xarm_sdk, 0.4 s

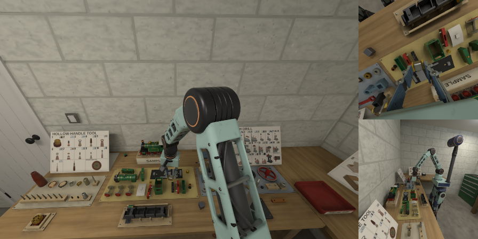R 483 167 124, 8 2 -100, 18 98 3, 36. Base. Camera 11 132 759, 88 -3 -48, -3 -100 0
arm.set_servo_cartesian([482.7, 167.4, 124.2, 178.1, 4.1, 169.5])
arm.set_gripper_position(220)
base.move(0.0, 0.0, 0.0)

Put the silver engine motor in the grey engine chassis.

arm.set_servo_cartesian([391.8, 230.3, 120.7, 178.2, 3.5, 176.7])
arm.set_gripper_position(156)
